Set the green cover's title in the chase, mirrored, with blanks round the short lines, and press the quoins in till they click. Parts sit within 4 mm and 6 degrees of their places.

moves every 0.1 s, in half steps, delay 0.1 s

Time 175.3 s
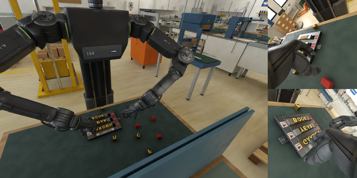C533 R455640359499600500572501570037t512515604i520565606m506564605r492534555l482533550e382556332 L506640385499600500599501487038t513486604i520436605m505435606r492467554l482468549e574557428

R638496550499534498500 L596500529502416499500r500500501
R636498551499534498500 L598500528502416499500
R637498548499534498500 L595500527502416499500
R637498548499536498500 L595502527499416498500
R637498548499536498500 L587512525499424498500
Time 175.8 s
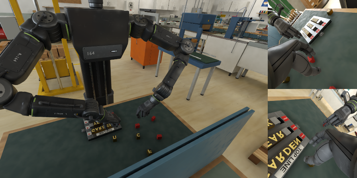C533 R482640368499600500585501552037t512515604i520565606m506564605r492534555l482533550e400570334 L526640391499600500590500543038t513486604i520436605m505435606r492467555l482467550e579550449

R634500547499536498500 L576518523499432498500
R624508542499532498500 L558520517500448500500
R609516537498528497500 L542516514500462500500
R585520529499522498500 L524510508500478500500
R561520521499516498500
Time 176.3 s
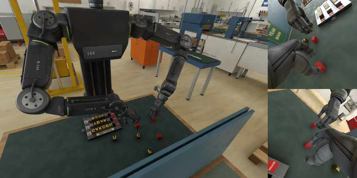C533 R507641377499600501595500533037t512515604i520565606m506564605r492534555l482533550e419582344 L539643394499600500566500575038t513486604i520436605m505435606r492467555l482467550e578547458

R534516512499510498500
L498500501
hold
R498500501
hold
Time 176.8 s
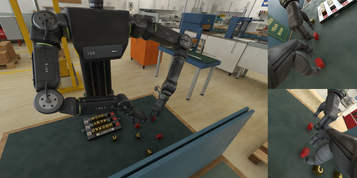C533 R514644379500600500596500527037t512515604i520565606m506564605r492534555l482533550e423584347 L540644394500600500564500577038t513486604i520436605m505435606r492467555l482467550e578547458

hold
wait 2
R494500499 L494498499
L492498498
hold
L494500499500498500500
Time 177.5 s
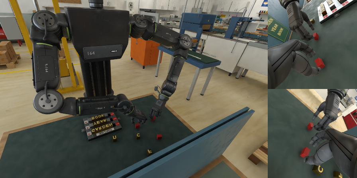C533 R513644379500600500596500527037t512515604i520565606m506564605r492534555l482533550e422584347 L540644394500600500564500577038t513486604i520436605m505435606r492467555l482467550e578547458

hold
hold
L497498502
Rt500502500i500497500m500498500 L497498502
R497510502500498500500t500505500i500494500m500495500
R495522503498496501500
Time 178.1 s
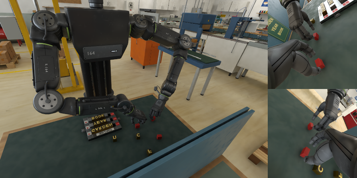C533 R513644379500600500596500527033t512516604i520562606m506562605r492534555l482533550e422584347 L540644394499600500563500577038t513486604i520436605m505435606r492467555l482467550e578547458

R495528503t500505500i500494500m500496500
R497526502t500504500i500494500m500496500
Rt500504500i500494500m500496500
Rt500504500i500493499m500496500
Rt500499500i499499499m500495500
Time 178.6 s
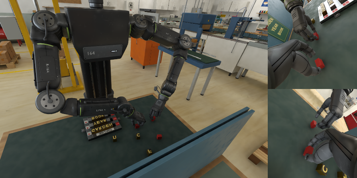C533 R513648379500600500596501529022t512521605i521554606m506556605r492534555l482533550e423585348 L540644394499600500563500577038t513486604i520436605m505435606r492467555l482467550e578547458

Rt501504499i499497499m499499500
Rt501510498i499495499m499497499r500500499l500500499
Rt502516496i499492498m499496498r500500497l500500498
Rt502516496m500495498
Rt502516495i499491497m500494497l501500498
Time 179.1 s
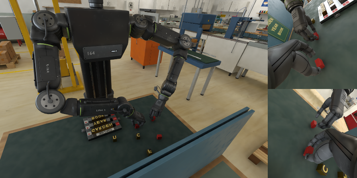C533 R513649379499600500596501529020t512522604i520554605m505555605r492534553l482533548e423585349 L540644394499600500563500577038t513486604i520436605m505435606r492467555l482467550e578547458

R498482501r500500498l501500498
R497460502r500500498
R488438500500512500500r500500498l500500498e485490484
R477428501500526500500
R460442500499544503500m500494498r500500498l500500498
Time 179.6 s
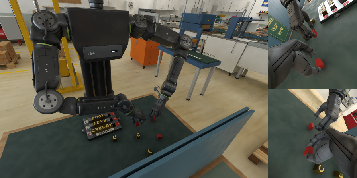C533 R512641379499600500597501524019t512522604i521553605m505555604r492533551l482533545e421584347 L540644394499600500563500577038t513486604i520436605m505435606r492467555l482467550e578547458

R446464501500560504500
R439482501500570507500
R436492500500576507500r500501498l500501499
R435496499500578507500
R435500499502578506500
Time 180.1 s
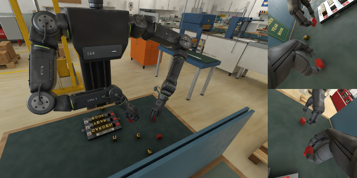C533 R501636379495600502598505480019t512522604i521553605m506555605r492534548l482534544e409591356 L540644394499600500563500577038t513486604i520436605m505435606r492467555l482467550e578547458

R441500500500570504500
R448500500500560504500e469520548
R459498502501552502500r500501499l500501499e470528576
R459502502502552503500e460542651
R449508502503560505500e456542715
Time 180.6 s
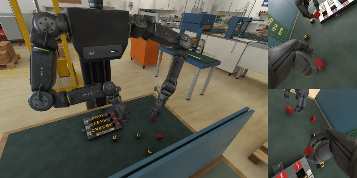C533 R492636379495600505581507442019t512523604i521553605m506555605r492535547l482535543e401597371 L540644394499600500563500577038t513486604i520436605m505435606r492467555l482467550e578547458

R436516500503566508500e463526725
R432522501503566508500r499501500e476506690
R440522498503556508500e487494641
R454518498502544506500e494490596
R470512498500530504500e499492562
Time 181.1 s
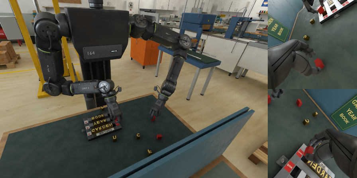C533 R481639379494599511551512415019t512523604i521553605m506555605r491536547l482535542e396600405 L539644394499600500563500577038t513486604i520436605m505435606r492467555l482467550e578548458

hold
R492502503
hold
R497500502
hold
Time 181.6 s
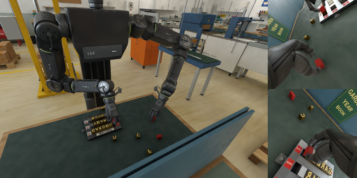C533 R479640379494599511545513411019t512523604i521553605m506555605r491536547l482535542e397599409 L540644394499600500563500577038t513486604i520436605m505435606r492467555l482467550e578548458

hold
R498504501497512499500e511496529 L498512501499506498500t500495500i500505500m500506500e502502485
R498508501494522499500e520492554 L498522501499510498500e501506476
R499514503494520499500e522490557 L498528501t500495500i500505500m500506500
R497518502496514500500e516490544 L498524501t500496500i500505500m500506500
R493516500e508492531 L497516502t500496500i500505500m500506500
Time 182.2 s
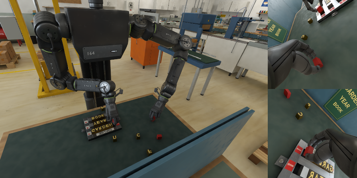C533 R480642379495599509536510407019t512523604i521553605m506555605r491536547l482535542e399598417 L540648394500600500566500575026t513481604i520441605m505442606r492467555l482467550e578549454

R489512498e502492525 Lt500496500i500505500m500506500
R489510498e499494517 Lt500496500i500505500m500501500
Lt500499500i500501500m500502499
R498506497 Lt500493498i500503499m500504498r500499499
R501504497 Lt501487496i499505498m500507497r500500498l500500498
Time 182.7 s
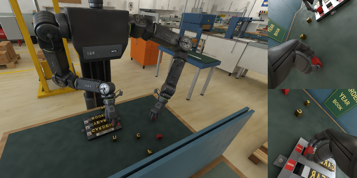C533 R478644379495599509535510407019t512523604i521553605m506555605r491536547l482535542e400597420 L539649394500600500567500575021t513479605i520445606m505446606r492466555l482467550e578549454

R500506500493500497500 Lt501484496i499507498m500508497r500500497
R498506504489500493500 L498496501i499507498l501500498
R495508508483500492500e477496501 L497478499i499508498m499509497r500500498l501500498
R494508509482500490500e475498494 L497460499r500500498
R494506506 L497462499r500500498l500500498
